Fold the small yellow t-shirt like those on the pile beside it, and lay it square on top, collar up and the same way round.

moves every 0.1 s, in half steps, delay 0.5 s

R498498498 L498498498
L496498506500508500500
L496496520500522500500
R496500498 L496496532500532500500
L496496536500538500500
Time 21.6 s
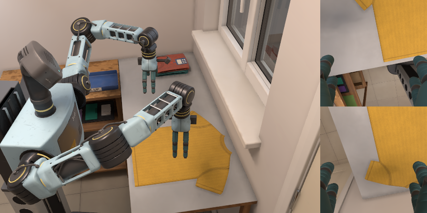C541 R513722453500600500509500600112t519434631i519566631m481566631r481434631e462667396 L485719542500600500491500400112t519566631i519434631m481434631r481566631e414669571

L494496538500540500500
L494494538502540500500
L496494538502540500500
L496494538502540500500
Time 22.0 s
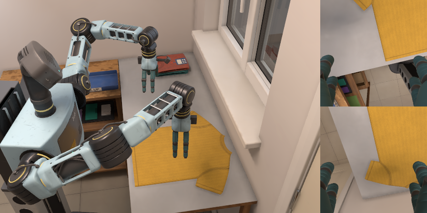C541 R513722453500600500509500600112t519434631i519566631m481566631r481434631e462667396 L485719545500600500481500402112t519566631i519434631m481434631r481566631e413670571

L494496538500540500500
L494496540500540500500
L496494540500540500500
L496494538502540500500
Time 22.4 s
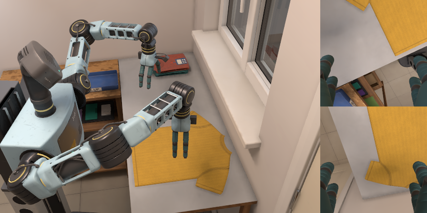C541 R513722453500600500509500600112t519434631i519566631m481566631r481434631e462667396 L484718552500600500459500409112t519566631i519434631m481434631r481566631e411672572

L496494538502540500500
L494496538502540500500
L494496538500540500500
L496496538500540498500
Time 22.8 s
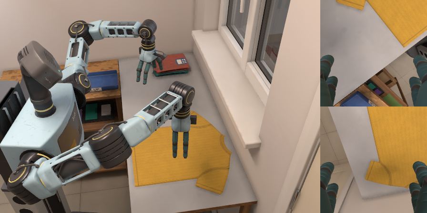C541 R513722453500600500509500600112t519434631i519566631m481566631r481434631e462667396 L484717559500600499438499421112t519566631i519434631m481434631r481566631e409673573

L496494538500540498500
L496494538502540500500
L494494538502540500500
L496496538502540500500
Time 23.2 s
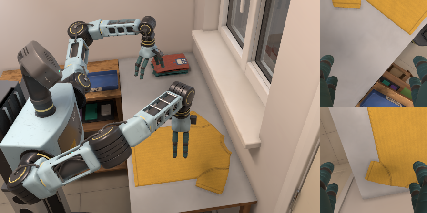C541 R513722453500600500509500600112t519434631i519566631m481566631r481434631e462667396 L483717566500600500422499438112t519566631i519434631m481434631r481566631e408674573

L496494538500540500500
L496496538500540500500
L496496530500532500500
hold
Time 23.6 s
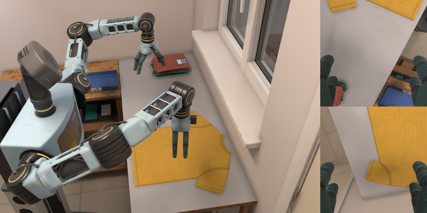C541 R513722453500600500509500600112t519434631i519566631m481566631r481434631e462667396 L483716574500600500408500461112t519566631i519434631m481434631r481566631e408675573

L496498506502508500500
L496498500
hold
hold
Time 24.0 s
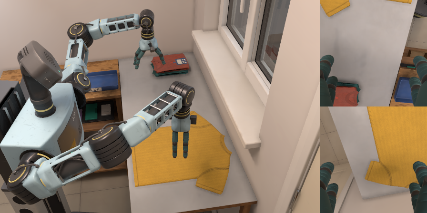C541 R513722453500600500509500600112t519434631i519566631m481566631r481434631e462667396 L483716579500600499402500480112t519566631i519434631m481434631r481566631e408676574

hold
hold
L496496496
hold
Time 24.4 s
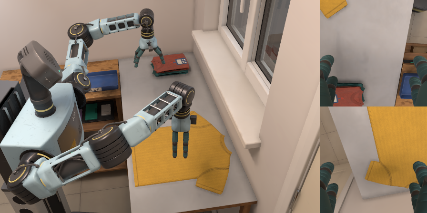C541 R513722453500600500509500600112t519434631i519566631m481566631r481434631e462667396 L483716580500600500401500483112t519566631i519434631m481434631r481566631e408676574

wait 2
L500498498
L522502496500498500500
L546506494500496500500
L566510495500494500500e574536507
L572512497500494500500e576518499
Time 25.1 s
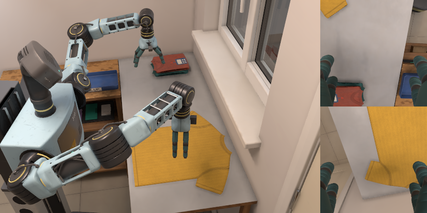C541 R513722453500600500509500600112t519434631i519566631m481566631r481434631e462667396 L483715580500600500401500483112t519566631i519434631m481434631r481566631e408676574

L572514497500492498500e566480487
L570512495500494498500e562456477
L574510493502494498500e566446467
L576510491502496498500e574452463
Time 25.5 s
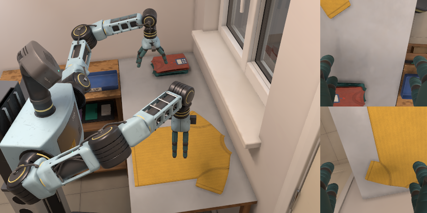C541 R513722453500600500509500600112t519434631i519566631m481566631r481434631e462667396 L489716580500600500402500482112t519566631i519434631m481434631r481566631e415680575

L578510491500494496500
L574510493500496496500
L552506494
L528502494
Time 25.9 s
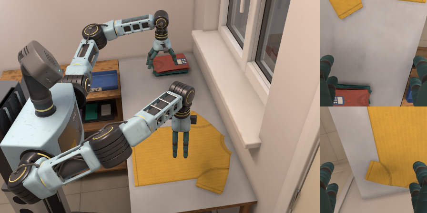C541 R513722453500600500509500600112t519434631i519566631m481566631r481434631e462666396 L501718580499600500403499477112t519566631i519434631m481434631r481566631e426675571

hold
hold
hold
hold
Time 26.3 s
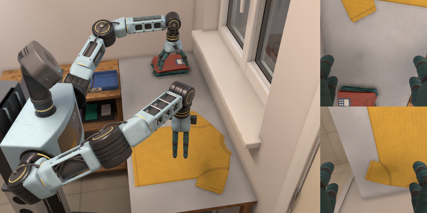C541 R514722453500600500509500600112t519434631i519566631m481566631r481434631e462666396 L513720579499600500403499475112t519566631i519434631m481434631r481566631e438669565

L496498498500498500500
L492498504500494500500
L484500512500488500500
L474504522500480500500
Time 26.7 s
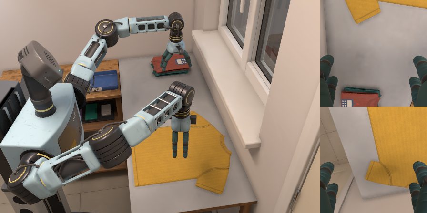C541 R513722453500600500509500600112t519434631i519566631m481566631r481434631e462666396 L515720579500600500403500475112t519566631i519434631m481434631r481566631e439669564

L464508530498472500500e474506514
L454514536498464500500e466508518
L446524538496456500500e458514522
L440536533492448502500e454526526
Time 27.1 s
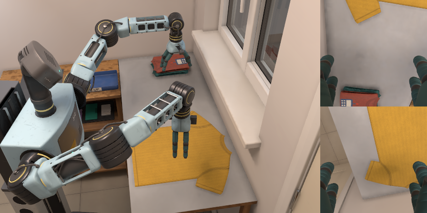C541 R513722453500600500509500600112t519434631i519566631m481566631r481434631e462666396 L514720579500600500404500472112t519566631i519434631m481434631r481566631e438669565

L440550525488442504500e454534526
L442564511486440506500
L448578494484440508500
L458588470480442510500e468568524
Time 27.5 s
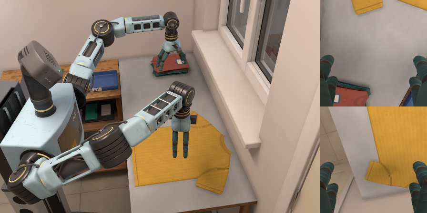C541 R513722453500600500509500600112t519434631i519566631m481566631r481434631e462666396 L508723585500600498411500454112t519566631i519434631m481434631r481566631e432671568

L473594442478444512500e478576520
L489596412476450514500e494584516
L505590384478456516500e510582510
L521578360480464518500e528582500
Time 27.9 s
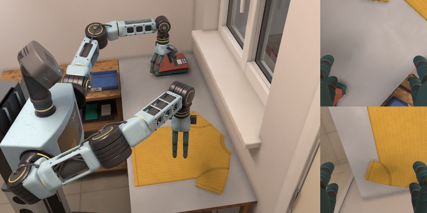C541 R513722453500600500509500600112t519434631i519566631m481566631r481434631e462667396 L497735588500599489436491424112t519566631i519434631m481434631r481566631e424678573

L533562340484470518500e544578494
L540542328490476516500e560570487
L540522322496482514500e568546481
L538502324502486510500e576526475
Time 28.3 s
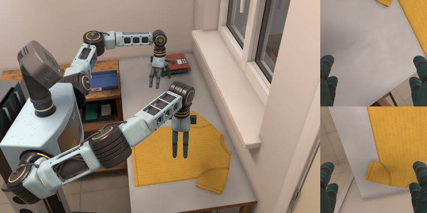C541 R513722453500600500509500600112t519434631i519566631m481566631r481434631e462666396 L496749576498597477459478412112t519566631i519434631m481434631r481566631e421690576

L531486332508488508500e578508471
L523476346514490504500e580492467
L515470364520492500500e574476467
L507468386522492498500e566468467
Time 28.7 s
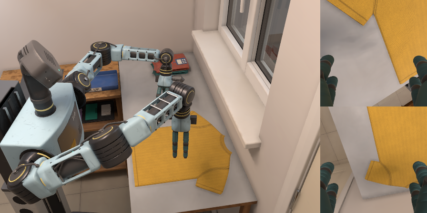C541 R513722453500600500509500600112t519434631i519566631m481566631r481434631e462666396 L502759548492595469476468408112t519566631i519434631m481434631r481566631e430702574

L503466406524490494500e558460469
Re500500502 L499468426524490492500e548454468
L496472444524490490500e540454470
L496476458520490490500e530454474
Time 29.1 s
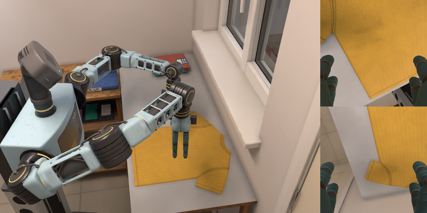C541 R513722453500600500509500600112t519434631i519566631m481566631r481434631e462666396 L507756522490597476483475405112t519566631i519434631m481434631r481566631e443702569

L496478470518492492500e524462478
L496482480514492494500e518470482
L496486488510494496500e512480488
L498492494506498496500e506490494
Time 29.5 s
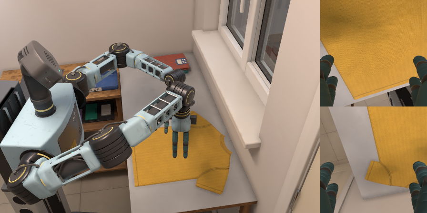C541 R513722453500600500509500600112t519434631i519566631m481566631r481434631e462666396 L507751507496600492488491401112t519566631i519434631m481434631r481566631e452695563

Le504496496
L498498498
hold
hold
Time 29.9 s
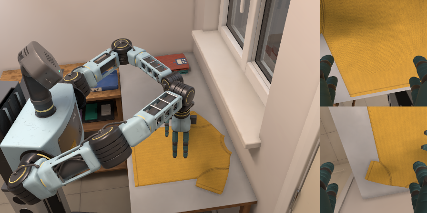C541 R513722453500600500509500600112t519434631i519566631m481566631r481434631e461666396 L507748504499600499492499400112t519566631i519434631m481434631r481566631e455689560

B500502496
B500507483
B499515465
B499522449
B499525440
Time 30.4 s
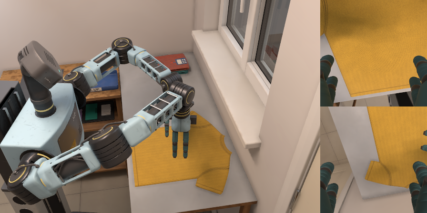C541 R513722453500600500509500600112t519434631i519566631m481566631r481434631e461666396 L507748504500600500492500400112t519566631i519434631m481434631r481566631e455688560

B500526438
B500525442
B499521451
B499514465
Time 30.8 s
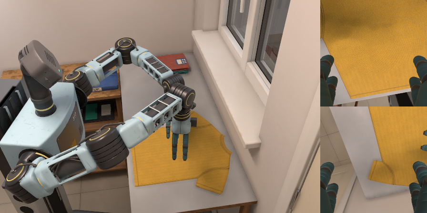C541 R513722448500600500516500599112t519434631i519566631m481566631r481434631e456666396 L511748499500600500485500401112t519566631i519434631m481434631r481566631e465688559

B500507483
hold
hold
hold
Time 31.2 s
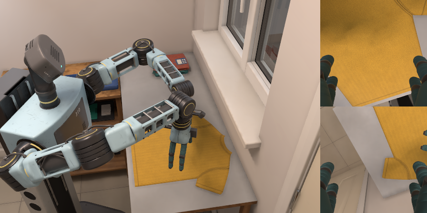C541 R512722436500600500536500593112t519434631i519566631m481566631r481434631e447666395 L520748487500600500465500406112t519566631i519434631m481434631r481566631e484688555

hold
R486502504500498500500t500503500i500497500m500497500r500503500 L504498492t500497500i500504500m500504500r500496500
R474504508500494500500t500512500i500488500m500488500r500512500 L510500482t500488500i500512500m500512500r500488500
R462506510500492500500 L516500472t500488500i500512500m500512500r500488500
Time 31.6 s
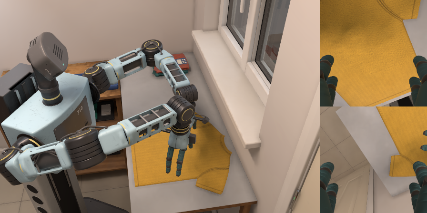C541 R511722434500600500538500592112t519434631i519566631m481566631r481434631e445666395 L521748484500600500463500407112t519566631i519434631m481434631r481566631e487688553

R456510514500490500500t500511500i500489500m500489500r500511500 L520500468500502500500t500489500i500511500m500511500r500489500
R452512516500488500500t500511499i500490499m500490499r500510499 L522502466t500489500i500511500m500511500r500489500
R450516518500488500500t500511500i500489500m500489500r500511500 L524504464t500489500i500511500m500511500r500489500
R448520518500486500500t500511500i500489500m500489500r500511500 L524506462t500489500i500511500m500511500r500489500
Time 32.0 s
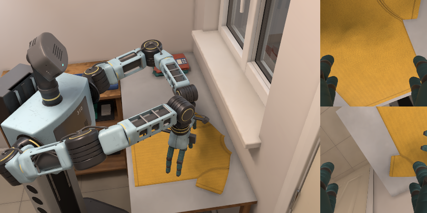C541 R511722434500600500538500593112t519436631i519564631m481564631r481436631e445666394 L521748484500600500463500407112t519564631i519436631m481436631r481564631e488688552

R446522520500486500500t500512500i500488500m500488500r500512500 L526506460500502498500t500489500i500511500m500511500r500489500
R444526520502484500500t500512500i500489500m500489500r500511500 L526508458t500489500i500511500m500511500r500489500
R442530521502484502500t500512500i500489500m500489500r500511500 L526512458t500489500i500511500m500511500r500489500
R444534522500484502500t500512500i500488500m500488500r500512500 L526514458t500488500i500512500m500512500r500488500
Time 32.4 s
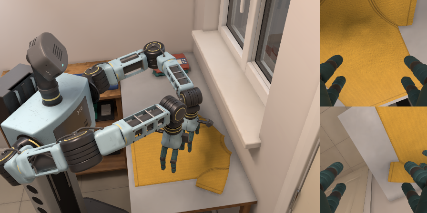C541 R504724437500600500532500595082t519452631i519550631m481550631r481450631e442663390 L525748479499600500462500407082t519548631i519450631m481450631r481550631e491688546

R446538522500484502500t500505500i500488500m500488500r500512500 L526516458500502498500t500493500i500512500m500512500r500488500
R448542522500482500500t500505500i500494500m500494500r500506500 L526518458t500494500i500506500m500506500r500494500
R448544522502482500500t500503500i500494500m500494500r500506500 L524522458i500506500m500506500r500494500
R452548522502482500500t500506499i500492498m500492498r500508498 L524522458498502498500t500493499i500508498m500508498r500492498
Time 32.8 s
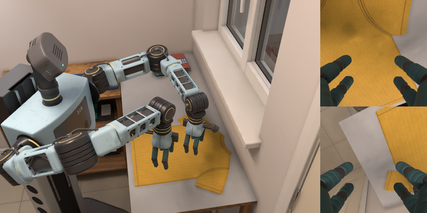C541 R495729440501600500524500597055t519466631i519537631m481537631r481463631e440662387 L530750472500600500461500408056t519535631i519463631m481463631r481537632e495689539

R456550522500482500500t500501499i500498499m500498499r500502499 L522524460t500498499i500502499m500502499r500498499
R460552520500482500500t500499500 L520524462i500501500m500501500r500499500
R464552520500482500500t500499501i500502501m500502501r500498501 L516526464500502500500t500502500
R468554520502482500500 L514526466
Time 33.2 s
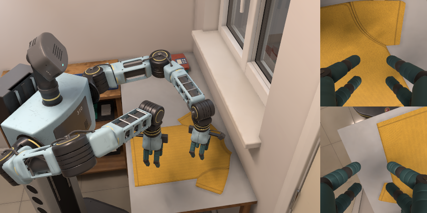C541 R485736445500600500513500599034t519476631i519526632m481526632r481474632e440662386 L535753464500600501461500408034t519524631i519474632m481474632r481526632e497690530

R474554518500484500500 L514526468500502498500
R478556516500488500500 L512528472
R480560516500490500500 L510530474
R482562516500492500500 L508534476
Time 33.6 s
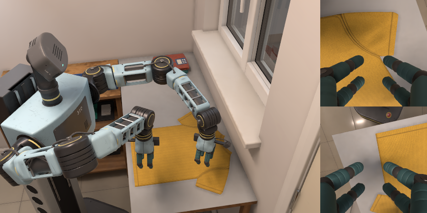C541 R479744448500600500503500600030t519477631i519523631m481523631r481477631e442664387 L539757459500600500460500408028t519522631i519477631m481477631r481523631e498693522

R482564514500494500500 L506536478
R486562512502494500500 L506538480
R488562510502494500500 L504538484
R490558510 L502538484
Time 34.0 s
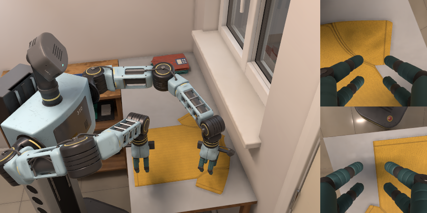C541 R475754451500600500495500600030t519477632i519524631m481524631r481476631e444667390 L542762453500600500459500409029t519523631i519477631m481477631r481523631e499696515

R492554508500496500500 L500536486
R494548508500496500500 L500532488
R494544506500496500500 L500526492
R496530504 L498518494
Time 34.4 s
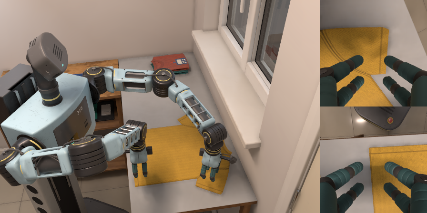C541 R473766454500600500490500600030t519477632i519524631m481524631r481476631e447672393 L544770449500600500459500409029t519523631i519477631m481477631r481523631e498699510

R496514502500498498500
hold
hold
hold
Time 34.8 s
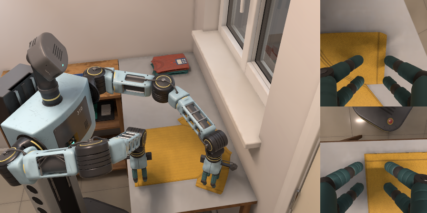C541 R472774455500600500488500599030t519477632i519524631m481524631r481476631e450677396 L544775448500600500459500409029t519523631i519477631m481477631r481523631e497703506

hold
hold
R498498498
R496498498
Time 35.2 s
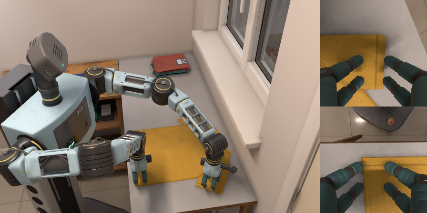C541 R472777456500600500487500599030t519477632i519524631m481524631r481476631e450678397 L544777447500600500459500409029t519523631i519477631m481477631r481523631e497703505

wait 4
R500504500 L498502500
R500508500 L498508500
R500512498 L498512500
R500514498 L496512500
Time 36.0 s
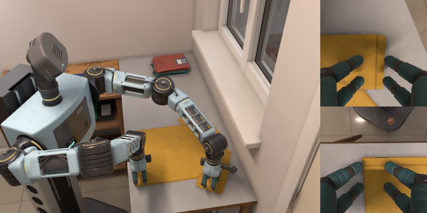C541 R472777455500600500487500599030t519477632i519524631m481524631r481476631e450678397 L544777447500600500459500409029t519523631i519477631m481477631r481523631e497703505

R500514498 L496512500
R500514500 L496512500
R500514500 L498512498500502500500
R500512500 L498510498
hold
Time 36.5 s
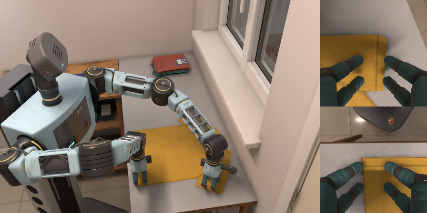C541 R472778455500600500487500599030t519477632i519524631m481524631r481476631e450679397 L544779447500600500459500409029t519523631i519477631m481477631r481523631e497704505

hold
hold
hold
hold
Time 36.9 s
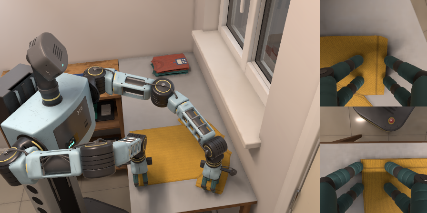C541 R472781455500600500487500599030t519477632i519524631m481524631r481476631e451680398 L544781447500600500458500409029t519523631i519477631m481477631r481523631e497706504

L496500500
R498502500 L496502500
hold
R498504500 L498504500
R498504498
hold
Li500499500m500499500
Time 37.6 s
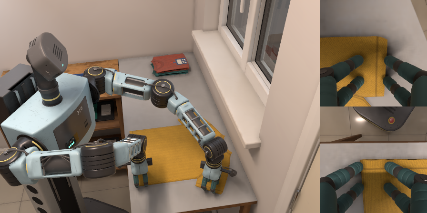C541 R473781456500600500487500599030t519477632i519524631m481524631r481476631e451681398 L544781447500600500458500409029t519523631i519477631m481477631r481523631e497706504

L496504500
Rm500500499
Ri500499500
hold
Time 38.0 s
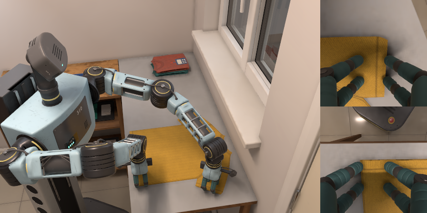C541 R472782456500600500487500599030t519477632i519523631m481523631r481476631e451681398 L544782447500600500458500409029t519523631i519477631m481477631r481523631e497706504

Rm500499500 L498502502r500501500
hold
R498502498500500500500
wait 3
R498504498502500500500 L496504500502500500500
R498504498504500502500m500500501 L496504500506500498500
R498504498506500502500 L496504500508500498500r500500499
R498504498508500500500 L498504500508498498500
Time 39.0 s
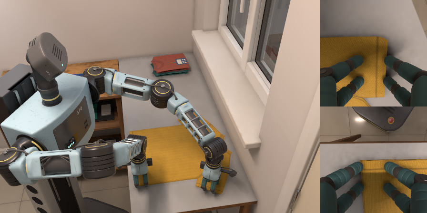C541 R472782456500600501487499599030t519477632i519523631m481523631r481476631e451681398 L544782447500600500458500409030t519523631i519477631m481477631r481523631e497706504

R498504498506500500500t500499499i500500499 L498504500
hold
Li500499500
Ri500500501 Lt500501501m500499500r500501501
R498506500i500500501r500501500
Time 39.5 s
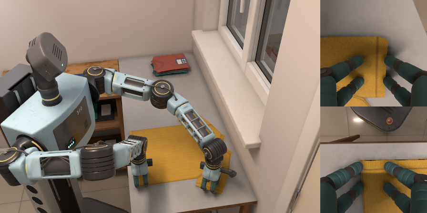C541 R472782455499600503487497599029t519477631i519523631m481523631r481477631e451682396 L544782447501600503458503409029t519523631i519477631m481477631r481523631e496706502

hold
Rm500500499 L498506502
Lm500501500
Rt500501501 Li500501500
hold
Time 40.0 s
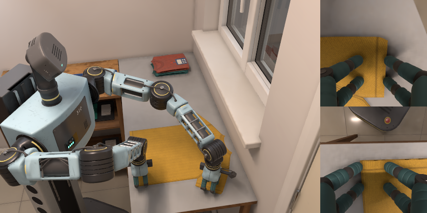C541 R472782455500600505487495599030t519477630i519523631m481523631r481477631e451682395 L544782447502600504459505409030t518522631i519476631m481476631r481523631e496706501

Lt501502501
hold
R498504502t500505500i500494500m500496500r500505500 Lt500496500i500505500m500505500r500496500
R498504504 L500504504t500495500
R498504506t500505500i500494500m500496500r500505500 L500504506i500505500m500505500r500495500
R498504506t500505500i500494500m500496500r500505500 L502504508502500500500t500495500i500505500m500505500r500495500
R498504508t500505500i500494500m500496500 L500504508t500495500i500505500m500505500r500495500
Rt500505500i500494500m500496500r500505500 L500504508t500495500i500505500m500505500r500495500
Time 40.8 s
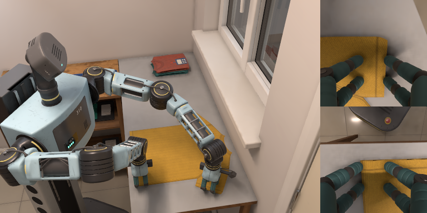C541 R472782455499600505487495599029t518477631i519522631m481523631r481478631e451682395 L544782447502600504459504409028t519522631i519478631m481478631r481523631e496706501

R498504506t500505500i500494499m500496500r500505500 L500504508t500495500i500505500m500505500r500496500
R498504506t500505500i500494499m500496500 Lt500495500i500505500m500505500r500496500
Rt500505500i500494500m500496500r500505500 L500504506t500495500i500505500m500505500r500496500
R498502506t500505500m500496500r500505500 L500504506t500495500i500505500m500505500r500496500
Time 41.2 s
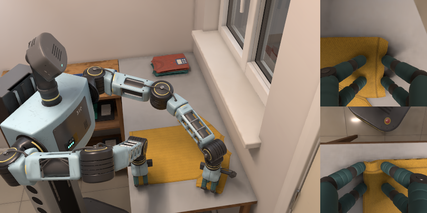C541 R472782456499600505487495599018t518482631i519517631m481519631r481483631e451682395 L544782447502600504458505409019t519518631i519483631m481483631r481518631e496706502

Rt500505500i500495500m500496500r500505500 Lt500495500i500505500m500505500r500495500
R498504502t500506500i500495500m500496501r500505500 L498504504500500500500t500495500i500505500m500505500r500495500
Rt500506500i500494500m500496501r500505500 L498504502t500494500i500506500m500506500r500495500
Rt500502499i500499499m500501500r500506500 Lt500495499i500502499m500506499r500494499
